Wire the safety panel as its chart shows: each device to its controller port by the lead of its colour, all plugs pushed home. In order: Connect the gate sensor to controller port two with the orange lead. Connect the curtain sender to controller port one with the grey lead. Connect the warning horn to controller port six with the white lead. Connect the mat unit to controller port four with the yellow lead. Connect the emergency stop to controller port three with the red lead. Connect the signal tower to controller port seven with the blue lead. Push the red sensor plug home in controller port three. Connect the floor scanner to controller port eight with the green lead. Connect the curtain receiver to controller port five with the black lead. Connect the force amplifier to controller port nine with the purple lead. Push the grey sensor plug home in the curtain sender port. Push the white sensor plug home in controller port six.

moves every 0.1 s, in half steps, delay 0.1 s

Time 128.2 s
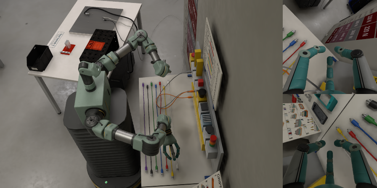C552 R504913439517567428491574567029t500478647i520511647m481511646e472839424 L501895612508567574508426567028t500522646i519489647m481489647e463827624

R508544500500516504500 L506606492502488498500
R506544500500516504500 L504606492500488498500
R506544502500516504500 L506606492500488498500
R504542502498514504500 L504600494500488500500
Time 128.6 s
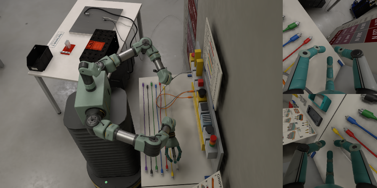C552 R505922439507567426495574567029t500478647i520511647m481511646e474846427 L502914611503567574502426567028t500522646i519489647m481489647e467841620

R504534500498512502500 L504582494500490500500e510578476
R504524500500508500500 L502560494500492500500
L500530496
hold
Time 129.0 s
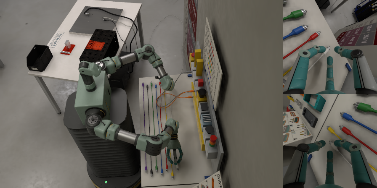C552 R506927439502567426499574567029t500478647i520511647m481511646e475851430 L503927610498566575499425566028t500522646i519489647m481489647e469851616

R496498500500500500500
hold
hold
hold
hold
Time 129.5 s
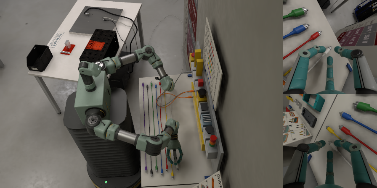C552 R506927439502567426499574567029t500478647i520511647m481511646e475851430 L503927610498567575499425567028t500522646i519489647m481489647e469852616

R498496502 L498498502
hold
L498498502
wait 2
R516510486 L514508516
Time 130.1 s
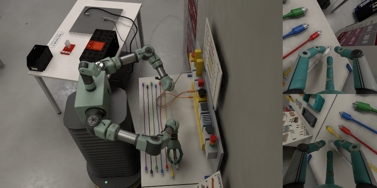C552 R506927439502567426499574567029t500478647i520511647m481511646e475851430 L503927610498567575499425567028t500522646i519489647m481489647e469852616

R530522475 L527520529
R530528475500502502500 L527526529
R518522486 L516522514498500498500
R508516498500500500500 L506516504
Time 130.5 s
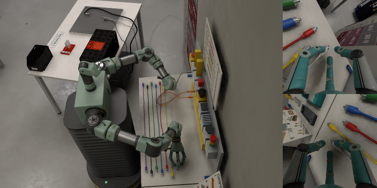C552 R511931436501567426498574567029t500478647i520511647m481511646e474856430 L507931614498567574498426567028t500522646i519489647m481489647e468857617

R506512500 L504512500
R508510502 L504510500
R510508500i499501500 L508508498
R510506500i498503500 L508506500
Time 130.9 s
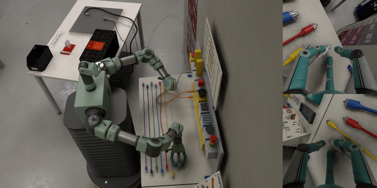C552 R513934436501567426498574567028t500478647i520510647m481511646e475858432 L508933614499567574498426567028t500522646i520491646m481489647e468859616

R508504500i499501500 L506506500i499497500
R500504502 L500504498
R492506504t500503500i498499500m503499500 L492506494t500497500i498501500m502501500
R490506504t500504498i495498498m504498498 Lt500497499i496502499m505503498
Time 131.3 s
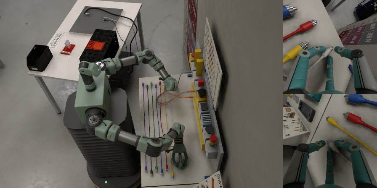C552 R514935436501567426499574567026t500478647i518510646m481510646e475859432 L509935614499567574498426567027t500522646i518490646m482490647e468860615

Rt500509497i490495496m510496496 L494504496t500492497i490505496m511505495
Rt500512495i485493493m515493493 Lt500488495i485507493m516508492
R498500500t500510496m513494494 Li487507493
Rt500494503i504504503m497504503 Lt500505503i503496502m496496503
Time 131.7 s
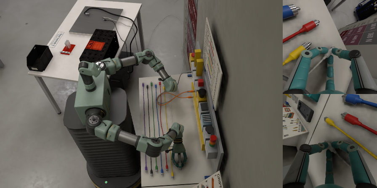C552 R513936436501567426498574567010t500489643i513505644m486505644e475860432 L509936614499567574498426567010t500511642i514495644m487496644e468860615

Rt500494503i501503502m499504502 Lt500507504i501497502m498496502
Rt500500501i495500498m505500498 Lt500501501i494501498m506500498
Rt500509496i488495494m512496494 L496498500t500491496i487506494m513506493
Rt500511495i486494492m514494493 Lt500489495i485507492m515508492
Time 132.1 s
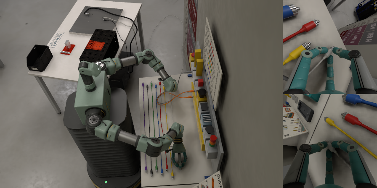C552 R513936436501567426498574567012t500487644i513505645m486505644e475860433 L509936614499567574498426567012t500513644i514494645m487494645e468860615

Ri486494493m514495493 Lm514506493
Rt500505498i486494493 Lt500495498
R498496498 L498494500i486505493m515505493
R498486500i485495492 L498486498
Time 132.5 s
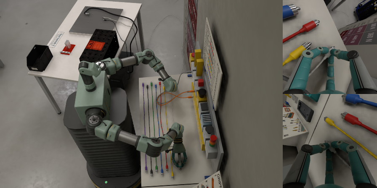C552 R513936436501567426498574567009t500490643i513505645m487505644e475860433 L509936614499567574498426567009t500510643i513495645m487496645e468860615

R498476502m514496493 L498476496t500495498i485506493
R498458506 L498458494
R496450508 L498448492
R498456508 L498456492t500494497i484506492m516506492
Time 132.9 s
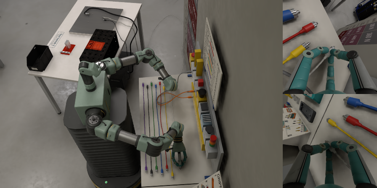C552 R513930437502567426498574567009t500490643i513505645m487505644e475855432 L509930613499567574498426567008t500509643i513496645m487496645e468856616

hold
Rm515496493
R498498500
Ri484496492
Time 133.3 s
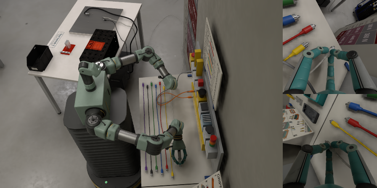C552 R513928438501567426498574567009t500490643i513505645m487505644e476853432 L509927612499567574498426567008t500509643i513496645m487496645e469854616

R494496500 L494496498
R478486502500498500500 L478486496500504500500
R458474505500494500500t500503498 L458474493500506500500
R430458509500490500500m516497492e493462474 L430458491500512500500
